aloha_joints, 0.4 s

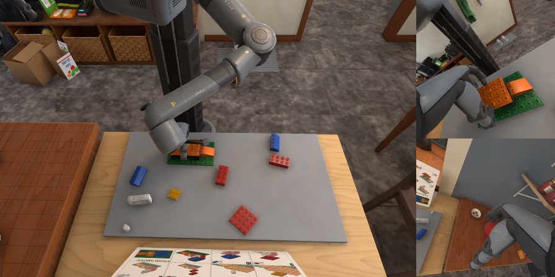R joints 97 40 -50 89 -112 102 -117, 526 43 476, 0 0 -100, 100 0 0, 96, tips 17 -13 122, 29 106 123, 6 107 125, -18 107 121. L joints 21 67 -34 102 99 -101 -117, 400 346 58, -1 3 -100, 85 53 1, 35, tips 16 -12 112, 27 -80 113, 6 -45 63, -14 -43 57. Torso joints 753. Base. Camera 768 633 743, -51 -27 -81, -45 89 -2
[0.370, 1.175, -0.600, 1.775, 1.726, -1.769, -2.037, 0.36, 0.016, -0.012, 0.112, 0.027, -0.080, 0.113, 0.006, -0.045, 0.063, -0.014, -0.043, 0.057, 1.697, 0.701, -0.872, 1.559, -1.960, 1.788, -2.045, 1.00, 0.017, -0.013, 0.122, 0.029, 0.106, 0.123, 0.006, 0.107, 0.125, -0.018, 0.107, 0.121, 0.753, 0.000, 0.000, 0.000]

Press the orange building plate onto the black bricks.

[0.363, 1.164, -0.608, 1.763, 1.713, -1.755, -2.041, 0.20, 0.018, -0.023, 0.110, 0.026, -0.069, 0.110, 0.006, -0.045, 0.064, -0.013, -0.042, 0.058, 1.697, 0.701, -0.872, 1.559, -1.960, 1.788, -2.045, 1.00, 0.017, -0.013, 0.122, 0.029, 0.106, 0.124, 0.006, 0.107, 0.125, -0.018, 0.107, 0.121, 0.753, 0.000, 0.000, 0.000]
